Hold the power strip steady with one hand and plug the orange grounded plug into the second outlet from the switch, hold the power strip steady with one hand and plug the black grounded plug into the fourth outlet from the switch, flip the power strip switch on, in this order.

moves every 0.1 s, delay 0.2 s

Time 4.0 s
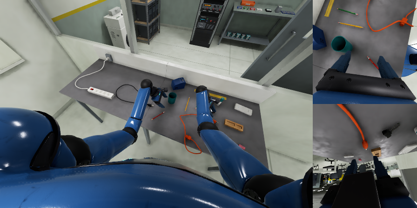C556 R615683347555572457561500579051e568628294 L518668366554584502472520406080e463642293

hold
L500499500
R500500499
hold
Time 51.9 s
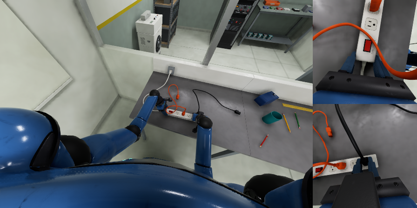C556 R580683346516577562596501473021e556652232 L525699361545588487473500404052e468641295

R500505500
R500505500
R500505500
R500506500
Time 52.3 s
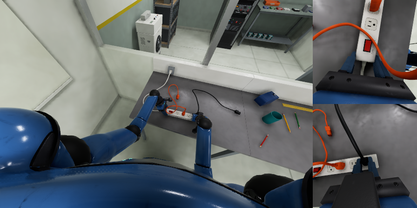C556 R580685346516576563597501474021e556652232 L525699361545588487473500404052e468641295

R500507499
R500507499499500501500
R500508499
R499510499
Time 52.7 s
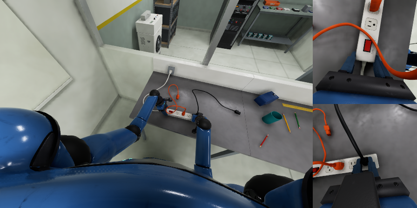C556 R580687346516576563597501474021e556652231 L525699361545588487473500404052e468641295

R499511498498500500500
R499512498
R500513498497500501500
R500515498
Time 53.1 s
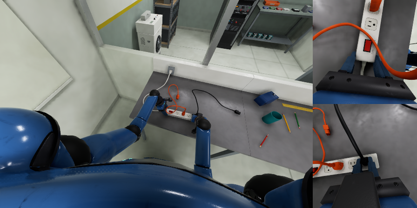C556 R580688346516576564596501474021e556652231 L525699362545588488474500404052e468641296

R500517498
R499519497496500501500
R499521497
R499522496494500502500
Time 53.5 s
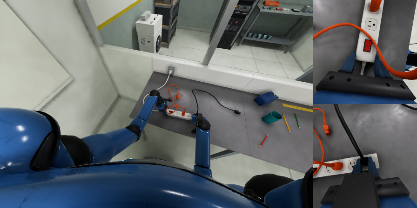C556 R581689347516575564596501474021e556652231 L526699362545588488474500403052e468641296

R499521496
R499524496
R500526496
R500527496493500502500
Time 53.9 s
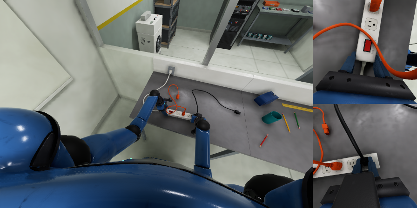C556 R581690347517575565596501474021e556652231 L526699362545588488474500403052e468641296

R501501502500500500500 L501501502500500500500
hold
hold
hold
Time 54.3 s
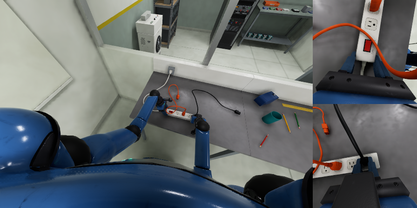C556 R581690346517574565596501473021e556652230 L525698361545588487474500404052e468641296

hold
hold
R500499500
R500498500499500500521 L500501500500500500515
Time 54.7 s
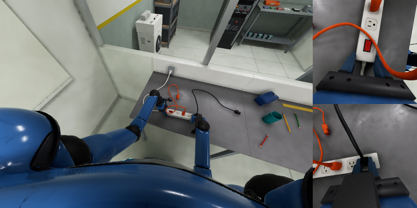C556 R581690347517574565597501474021e556652230 L525698361545588488474500403052e468641295

L500501500500500500512
hold
hold
hold
hold
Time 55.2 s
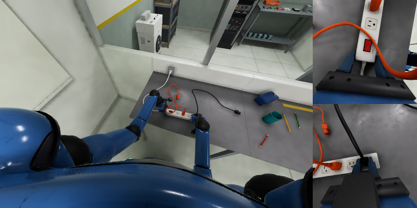C556 R580690346517574565597501474029e555652230 L525699361545588487474499403066e467641295

R500499499 L500499501
R499494495 L500492501
R498487490 L499484500
R496478484 L497476500
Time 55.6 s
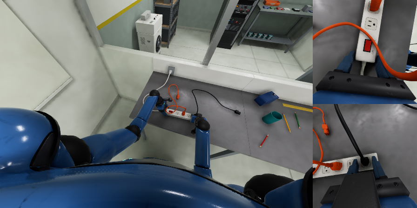C556 R580690346517575564597501474042e555652230 L525699361545588488474500403064e468641295

R494469479 L497472502500500500460
R494463478498500501500 L499475507500500500460
R495459481495500502500 L502482511500501500460
R497458488492500502500 L505489510499503500500
